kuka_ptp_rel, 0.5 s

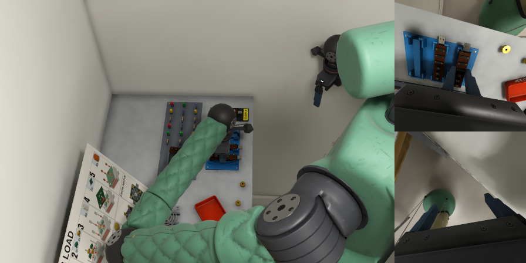R joints -19 28 16 131 35 -113 7, 424 -465 978, 1 1 -100, 1 -100 -1, 110. L joints 46 22 -82 105 48 -91 119, 563 -82 890, 0 1 -100, -63 78 0, 22. Torso joints 923. Base. Camera -105 630 2359, 44 -40 -80, -73 -68 -6

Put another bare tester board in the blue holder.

L: PTP_REL {A1 -0.28, A2 -0.09, A3 -0.11, A4 -0.43, A5 -0.33, A6 0.33, A7 -0.18}
L: GRIP(14.4)
